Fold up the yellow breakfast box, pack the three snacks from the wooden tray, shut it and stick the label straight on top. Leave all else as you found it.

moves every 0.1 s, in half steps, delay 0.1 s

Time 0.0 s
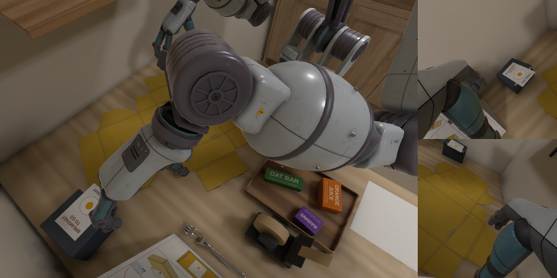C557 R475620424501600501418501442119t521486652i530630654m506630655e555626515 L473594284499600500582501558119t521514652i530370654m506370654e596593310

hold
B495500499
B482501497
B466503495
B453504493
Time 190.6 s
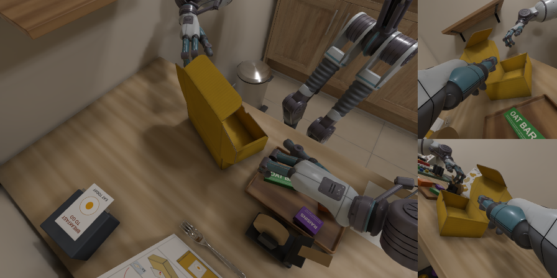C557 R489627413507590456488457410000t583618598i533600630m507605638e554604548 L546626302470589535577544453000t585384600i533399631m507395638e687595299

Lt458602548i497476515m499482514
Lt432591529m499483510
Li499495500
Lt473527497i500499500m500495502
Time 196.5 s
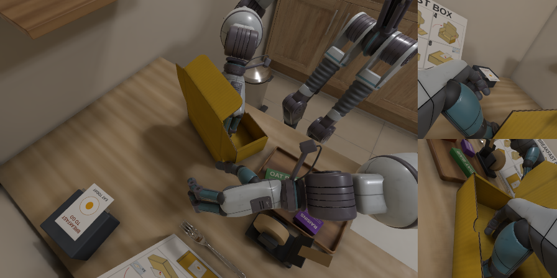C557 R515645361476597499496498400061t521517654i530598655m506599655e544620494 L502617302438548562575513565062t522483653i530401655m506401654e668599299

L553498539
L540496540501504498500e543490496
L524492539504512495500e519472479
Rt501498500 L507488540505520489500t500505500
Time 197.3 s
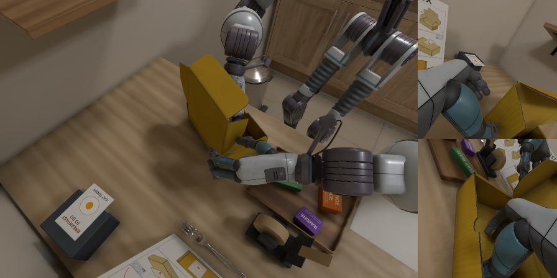C557 R515645361476597500496499400062t521517653i530598654m506599655e544620494 L512613320454550573586503552062t520483653i530401655m506401654e674593295

L444494539505518489500t503502500
Ri502506501 L444496527504510495500t503500500
L446500511t503498500
R499526502 L449502497t502497500
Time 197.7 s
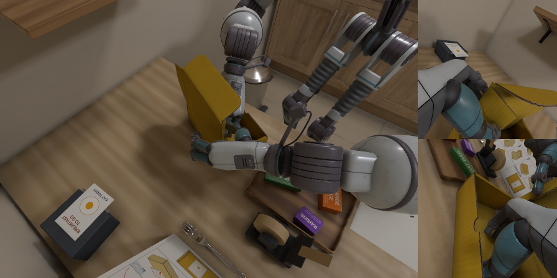C557 R514645361476597499496498400062t521517653i530598655m506599655e544620495 L502611329469550581592495539066t521488653i530401655m506401654e657595296

L450502485t502496500
L460504481t501496500
Ri502507501 L477504487t501495500
L505502497t501495500
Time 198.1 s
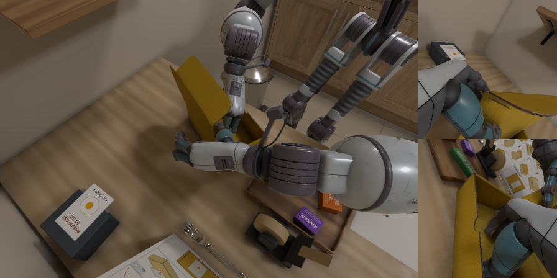C557 R514645361476597499496498400062t521517653i530598655m506599655e544620495 L493611328469549581592495538066t522487653i530401655m506401654e648596298

L546500508498496501500t501494500e557492486
L577500501497490503500t500495500e594486481
Ri502508500 L588502471498486508500t499496500e611480480
Rt501497500 L580500445498488508500e599478484
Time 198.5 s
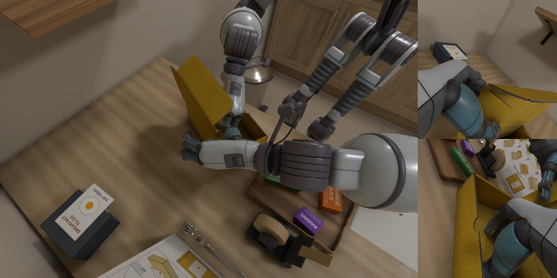C557 R514645361476597499496498400062t522517653i530598655m506599655e544620495 L501611328466551579591496541061t523483653i530401655m506401654e657594295

L557502438t499499500
L537502442t499502500
L527504446
L524504455
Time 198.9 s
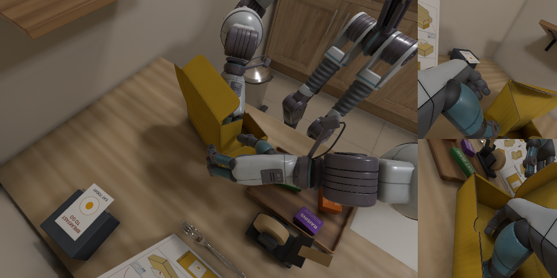C557 R514645361476597499496498400062t521517653i530599654m506599655e544620495 L514611317460550576589500546060t522481653i530401655m506401654e673590293

L514504475
Lt500501500
Ri502508501
Rt501497501 L496504499
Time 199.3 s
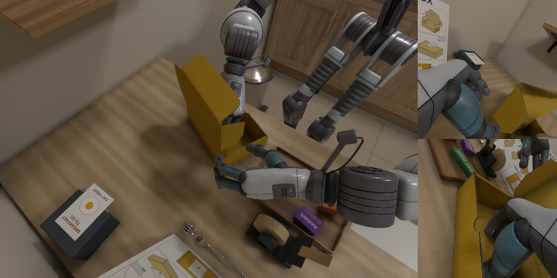C557 R514645361476597499496498400062t522517653i530599654m506599655e544620495 L517610311460550577589500546061t521483653i530401655m506401654e676589292

hold
Ri502509501
L499506498
hold
hold
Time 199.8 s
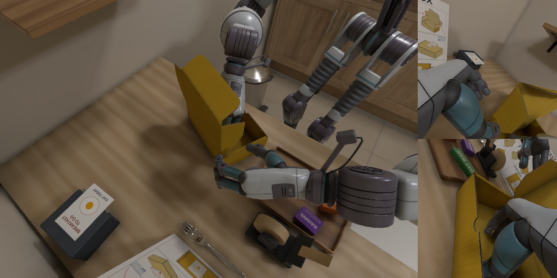C557 R514645361476597499496498400061t522517654i530598655m506599655e544620495 L517611311460550577589500546062t521483653i530401655m506401654e676589292

hold
R503488503t500496500 L541510508
R506448506i501509500 L583518523
R513410506t500499500i500502500 L606520537e607462497
